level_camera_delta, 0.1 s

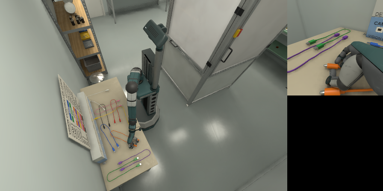R -67 1285 265, 45 75 -48, -69 -5 -73, 11, tips 18 29 106, 17 66 108, 7 43 74. Base. Camera 1283, 1 84 54, 100 -1 0

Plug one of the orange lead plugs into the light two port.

R500501500500500500501t500499501i500501500m500500501
